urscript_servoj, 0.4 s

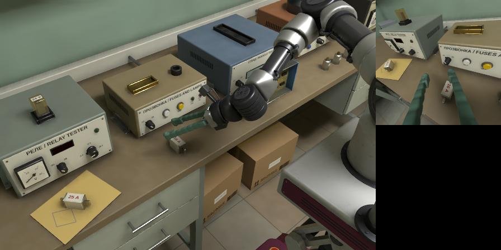R joints 36 86 58 135 4 -59 101, 533 209 102, 69 46 -56, 56 -83 0, 50. Torso joints 337. Camera -92 639 776, 59 -46 -66, -62 -78 -1
servoj([0.6348, 1.5069, 1.0115, 2.3516, 0.0751, -1.0355, 1.7584])
rq_move(123)
set_torso([0.337])

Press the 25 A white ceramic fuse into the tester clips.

servoj([0.8831, 1.4807, 0.9494, 2.3819, -0.0229, -0.8979, 1.7457])
